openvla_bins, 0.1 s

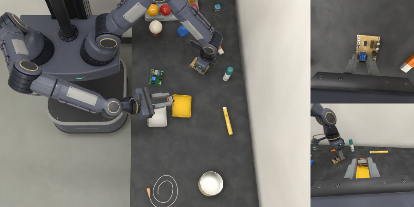R 46 -15 1336, 92 -15 36, 27 91 -32, 27. L 212 -158 1542, -3 35 94, 58 -76 31, 25. Camera 2182, 3 -35 -94

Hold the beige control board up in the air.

128 128 128 128 128 128 29 128 129 129 128 128 128 57
